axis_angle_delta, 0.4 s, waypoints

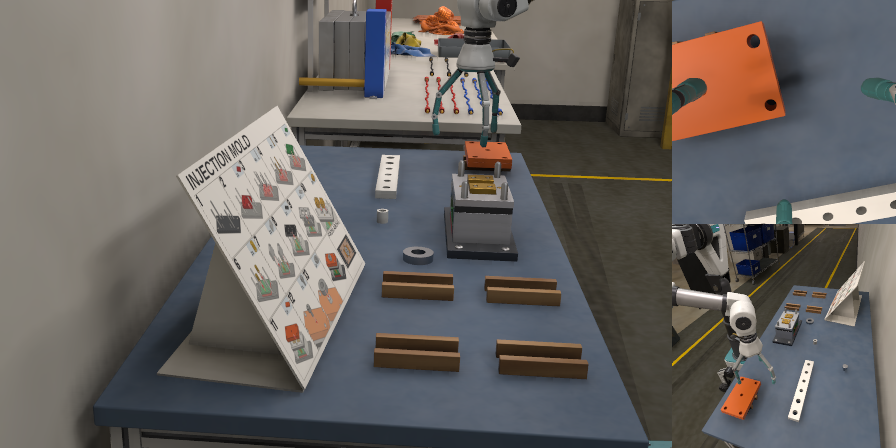R 426 -532 101, 0 0 -100, 74 67 0, 145, tips 0 -79 200, 68 40 200, -68 40 200. Base. Camera 702 1343 532, 1 -94 -33, -100 -2 1

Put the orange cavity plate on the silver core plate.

position: -2.0 -4.8 -1.6; rotation: 0.00 0.00 -1.00 28.7; gripper: 14.6; thumb: 0.0 0.0 0.0; index: 0.0 0.0 0.0; middle: 0.0 0.0 0.0
base: 0.0 0.0 0.0
